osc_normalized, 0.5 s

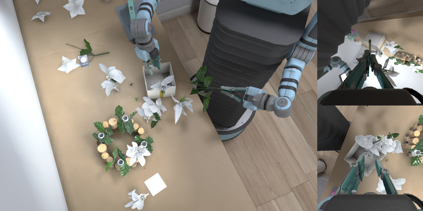R 323 -328 197, 6 22 -97, 95 -32 -1, 30. L 305 -14 192, -17 -89 -42, 86 8 -51, 2. Camera 869 -63 1230, -35 -16 -92, -39 92 -1

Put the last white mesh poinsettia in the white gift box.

[0.362, 0.322, 0.307, 0.413, 0.061, -0.401, 0.50, 0.000, 0.000, 0.000, 0.000, 0.000, 0.000, 0.99]
